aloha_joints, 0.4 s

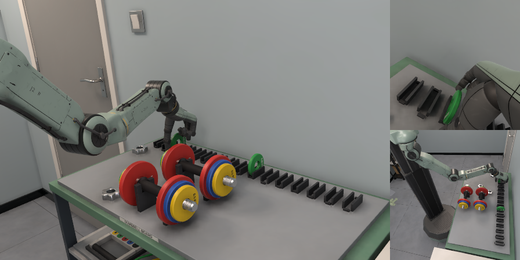R joints -53 36 63 -1 -61 21, 510 617 57, -13 17 -98, 81 59 0, 57, tips 19 4 149, 19 108 150, 8 52 90, -13 48 80. Torso joints 668. Base. Camera 387 -696 554, 13 93 -33, 98 -17 -8
[-0.924, 0.637, 1.102, -0.015, -1.068, 0.366, 0.50, 0.019, 0.004, 0.149, 0.019, 0.108, 0.150, 0.008, 0.052, 0.090, -0.013, 0.048, 0.080, 0.668, 0.000, 0.000, 0.000]

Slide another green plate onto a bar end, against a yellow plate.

[-0.925, 0.635, 1.105, -0.017, -1.066, 0.368, 0.45, 0.019, 0.009, 0.149, 0.019, 0.103, 0.150, 0.008, 0.052, 0.090, -0.013, 0.048, 0.079, 0.668, 0.000, 0.000, 0.000]
